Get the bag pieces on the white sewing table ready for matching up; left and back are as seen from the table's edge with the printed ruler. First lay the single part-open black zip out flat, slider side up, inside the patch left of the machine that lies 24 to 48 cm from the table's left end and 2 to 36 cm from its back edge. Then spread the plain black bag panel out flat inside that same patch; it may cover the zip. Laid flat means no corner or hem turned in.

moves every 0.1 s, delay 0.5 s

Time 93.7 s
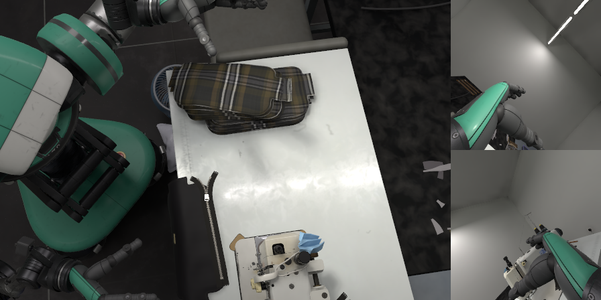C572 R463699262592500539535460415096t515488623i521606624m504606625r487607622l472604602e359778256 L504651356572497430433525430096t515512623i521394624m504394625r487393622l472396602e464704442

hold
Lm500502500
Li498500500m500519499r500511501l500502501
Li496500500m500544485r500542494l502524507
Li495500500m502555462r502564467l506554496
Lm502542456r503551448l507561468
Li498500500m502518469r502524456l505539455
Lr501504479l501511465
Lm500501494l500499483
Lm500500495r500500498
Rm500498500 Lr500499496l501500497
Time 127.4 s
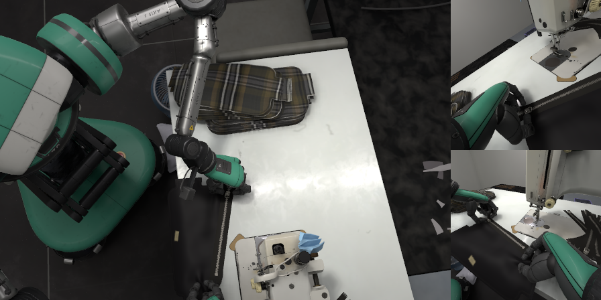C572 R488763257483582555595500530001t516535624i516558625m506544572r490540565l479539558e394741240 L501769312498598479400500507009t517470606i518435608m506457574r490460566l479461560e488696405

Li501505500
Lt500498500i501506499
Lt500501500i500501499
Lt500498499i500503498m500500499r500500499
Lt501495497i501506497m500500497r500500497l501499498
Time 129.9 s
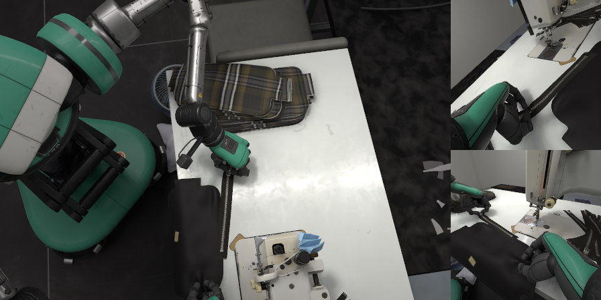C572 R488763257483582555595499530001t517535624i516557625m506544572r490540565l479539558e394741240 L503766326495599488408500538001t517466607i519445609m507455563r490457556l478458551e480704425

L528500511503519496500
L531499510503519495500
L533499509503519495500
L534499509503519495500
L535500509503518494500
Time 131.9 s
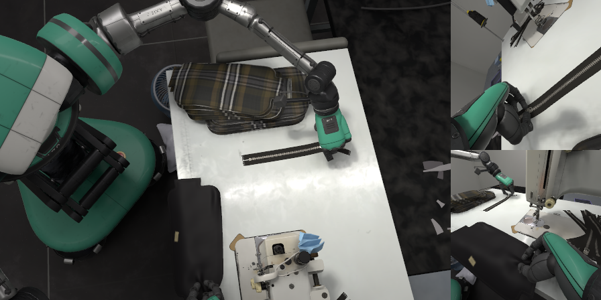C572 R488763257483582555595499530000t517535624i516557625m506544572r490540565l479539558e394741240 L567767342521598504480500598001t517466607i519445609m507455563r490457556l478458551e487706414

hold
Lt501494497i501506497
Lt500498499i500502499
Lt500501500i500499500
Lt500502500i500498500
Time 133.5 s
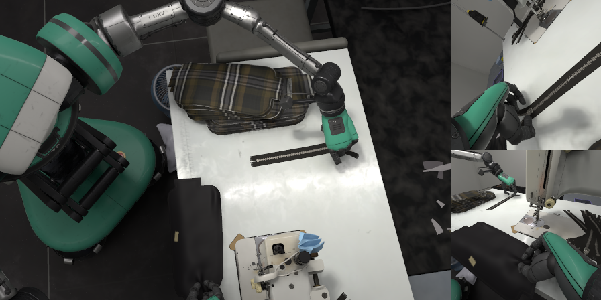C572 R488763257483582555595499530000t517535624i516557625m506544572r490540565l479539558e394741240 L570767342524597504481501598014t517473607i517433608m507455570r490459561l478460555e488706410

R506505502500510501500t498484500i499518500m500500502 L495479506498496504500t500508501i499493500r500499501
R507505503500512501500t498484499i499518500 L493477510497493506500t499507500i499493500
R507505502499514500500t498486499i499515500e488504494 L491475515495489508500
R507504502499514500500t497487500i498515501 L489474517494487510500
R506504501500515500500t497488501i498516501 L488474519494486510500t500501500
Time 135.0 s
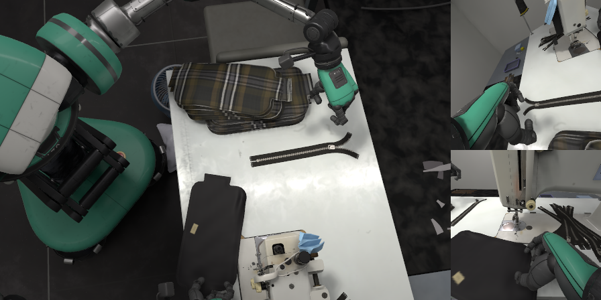C572 R494763258510582557599500483028t516517624i516577625m506544574r490540566l479539559e383745235 L560739356496600492443505582025t516481607i516426608m507456574r490460566l479461559e479702426

R499505499499503501500 L499496502
hold
Rt498501500
hold
hold
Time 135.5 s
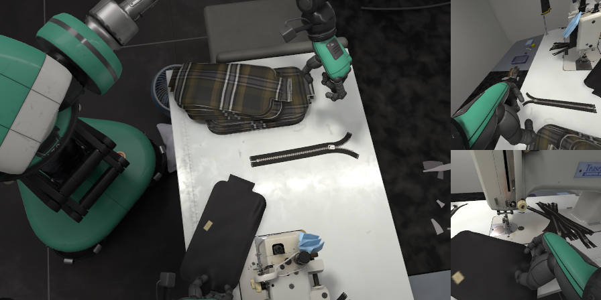C572 R495763258522581554593499463026t517519624i516576625m506544572r490540565l478539558e379746234 L554728364484597481427501568025t516481607i516426608m507456574r490460566l479461559e475703432

hold
L501501499
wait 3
R500505501500504501500
R499505502500509501500
R498506504501515501500e494501498
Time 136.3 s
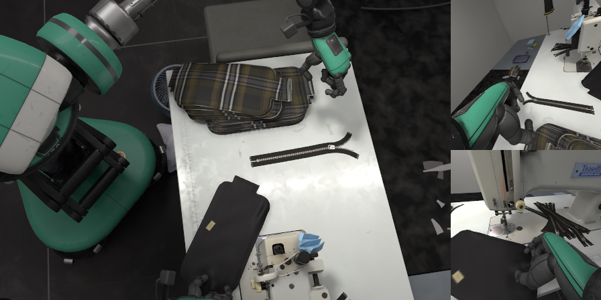C572 R495763257524582552592499461026t517519624i515576625m506544572r490540565l478539558e379746234 L554727365483597480426501567025t516481607i516426608m507456574r490460566l479461559e475704432

R497506507501518500500
R496506512501520500500
R495506517502521499500i500499500
R496506523503521499500
R497506528503521498500
R502506533502520498500t498499500
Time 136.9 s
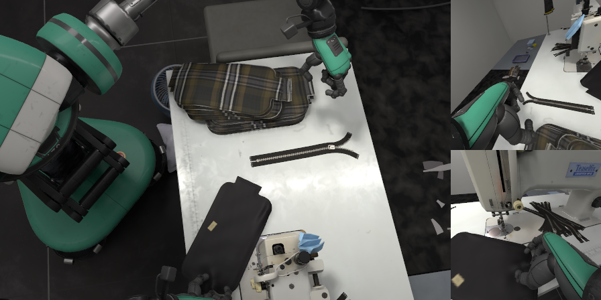C572 R495763258529582550587499451025t517520624i515576625m506544572r490540565l478539558e377746233 L554727365483597480426500567025t516481607i516426608m507456574r490460566l479461559e475703432

R507506536502520498500
R515506538502518498500e534512525
R521506538502516498500e538508529
R527505535501512498500e539503531
R531505533501510499500e538500533
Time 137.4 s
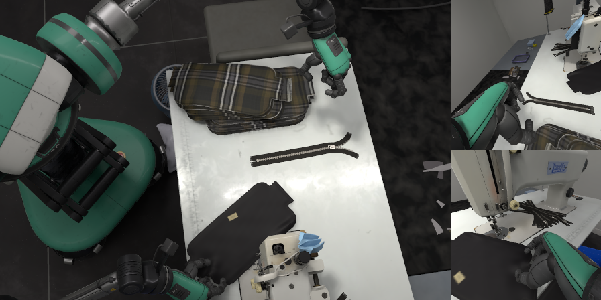C572 R494763266547579540565499424024t517521624i516576625m506544572r490540565l478539558e378751236 L554727365483597481426500567025t516481607i516426608m507456574r490460566l479461559e475704432

R535505529501507499500e537496534
R538506526501505499500e534494534
R536506522500504500500e530491532
R533505520500504500500e527485527
R528505517500504500500e524481521
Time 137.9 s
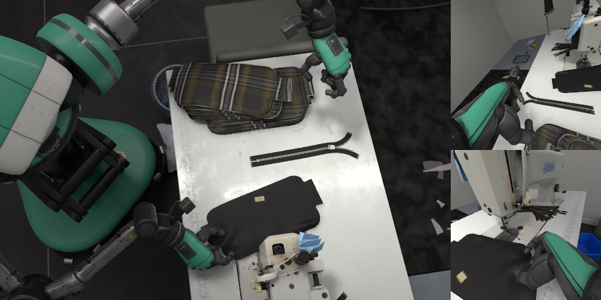C572 R502763282561575527542500409023t517521624i516575625m506544572r490540565l478539558e394755248 L554727365483597481426501567025t516481607i516426608m507456574r490460566l479461559e475704432

R524504516501504500500e521479517
R518504517501504499500e518480517
R513504518500505499500e515482517
R508504518500505499500e512486516
R505504515500504500500e509491514
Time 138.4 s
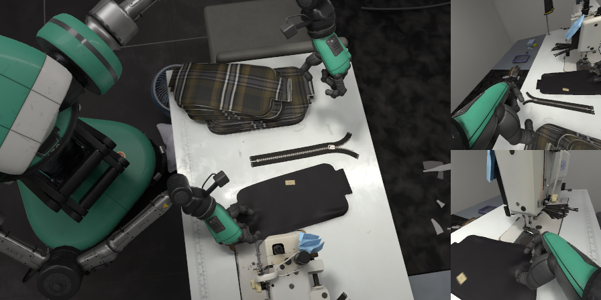C572 R519763295564573522533500406023t518521624i516575625m506544572r490540565l478539558e410751263 L554727365483597481426501567025t516481607i516426608m507456574r490460566l479461559e475704432

R503503509e505495509
hold
hold
hold
R500500501t497498500i499501500m500500501
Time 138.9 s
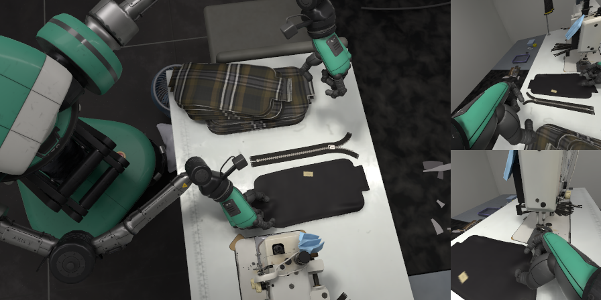C572 R527764303567572518526499403023t518521624i516575625m506544572r490540565l478539558e418742271 L554727365483597481426500567025t516481607i516426608m507456574r490460566l479461559e475704432

R500495501t497494501i499503501r500500501l500500501e502492497
R496489499t497491501i499506501m500500502e502485491
R491482496t499491500i500506500e500480485
R481475494e496477476
R473472492e492474470
R465470489t500499500e487479467
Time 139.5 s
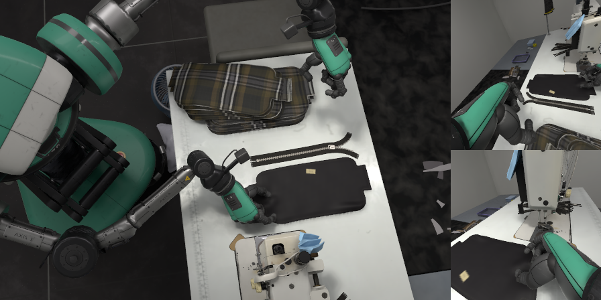C572 R528763305567572517524500403024t517521624i515576625m506544573r490540565l478539558e420740273 L554727365483597481426500567025t516481607i516426608m507456574r490460566l479461559e475704432

R461469488501500500500e484485468
R460468488e483490470
R462471488e484492474
R468474489e486492480
R474480492
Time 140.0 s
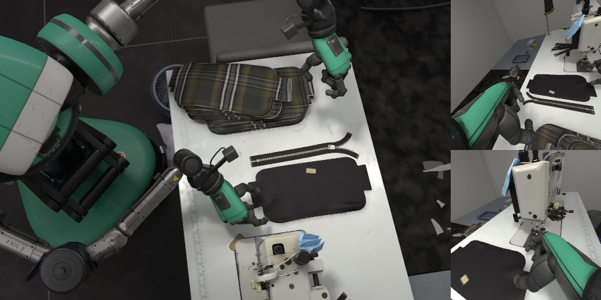C572 R520753303567572516524499403037t515511624i515583625m506544574r490540566l478539559e419731265 L554727365483597480426500567025t516481607i516426608m507456574r490460566l479461559e475704432

R485488496
hold
hold
R500500500
hold
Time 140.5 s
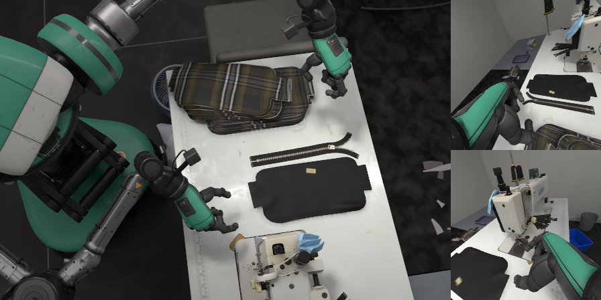C572 R501739297568572517525500403037t515511624i515583625m506544574r490540566l478539559e411725250 L554727365483597480426500567025t516481607i516426608m507456574r490460566l479461559e475704432

hold
hold
hold
hold
hold
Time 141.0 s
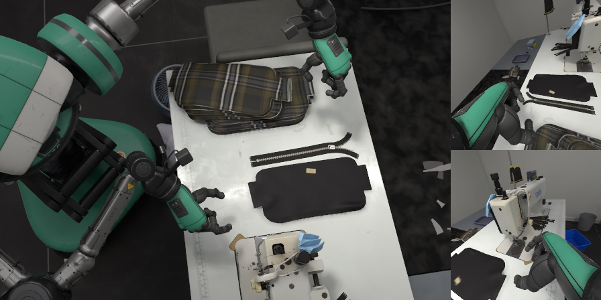C572 R499737296567572517525500403037t515511624i515583625m506544574r490540566l478539559e409724248 L554727365483597481426500567025t516481607i516426608m507456574r490460566l479461559e475704432

hold
hold
hold
hold
hold
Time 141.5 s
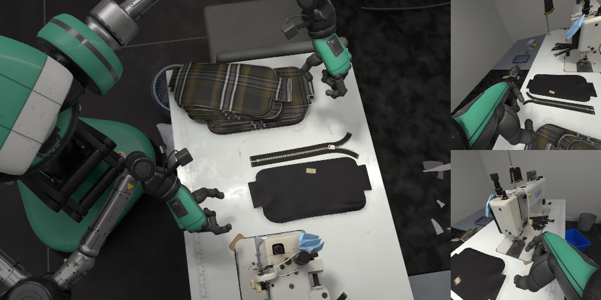C572 R499737296567572517525500403037t515511624i515583625m506544574r490540566l478539559e409724248 L554727365483597481426500567025t516481607i516426608m507456574r490460566l479461559e475704432

hold
hold
hold
hold
hold
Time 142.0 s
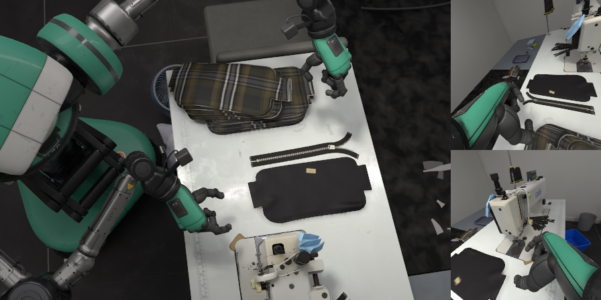C572 R499737296567572517525500403037t515511624i515583625m506544574r490540566l478539559e409724248 L554727365483597481426500567025t516481607i516426608m507456574r490460566l479461559e475704432

done
